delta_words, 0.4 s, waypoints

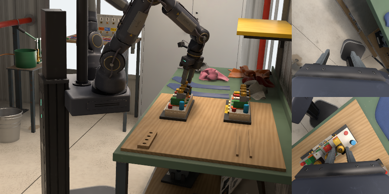R 202 432 1836, -17 97 17, 68 0 73, 32. L -81 394 2388, 0 100 0, 54 0 -84, 70. Base. Camera 562, 1 27 96, 100 -4 0

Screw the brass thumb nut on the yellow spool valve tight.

R left 1 away 2 tipnear 2 ccw 24 tipright 4 L right 0 B500500500
